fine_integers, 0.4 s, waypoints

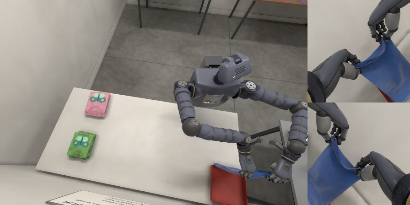R 582 114 374, 39 3 -92, 90 19 39, 0, tips 15 44 123, 21 57 125, 4 57 125, -13 53 122, -27 55 110. L 605 250 373, 35 -16 -92, -78 49 -38, 0, tips 16 -43 122, 21 -57 125, 4 -58 124, -12 -55 122, -28 -56 109. Base. Camera 559 -424 1298, -42 1 -91, 0 100 1
58154,11379,37389,17887,21818,3944,0,1550,4388,12279,2114,5746,12523,442,5690,12456,-1264,5298,12193,-2734,5486,10961,60501,24984,37286,-13963,25042,-4589,0,1566,-4319,12178,2084,-5738,12464,406,-5826,12419,-1236,-5460,12173,-2796,-5598,10945,0,0,0

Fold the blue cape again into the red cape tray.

60450,10913,35847,17702,21655,4071,0,1662,5220,11944,2052,4960,12234,412,5516,12366,-1264,5370,12189,-2725,5530,10962,62877,24562,35772,-13858,24833,-4833,0,1616,-4840,11988,2052,-5159,12259,415,-5757,12420,-1238,-5540,12176,-2792,-5594,10946,-21,0,-3
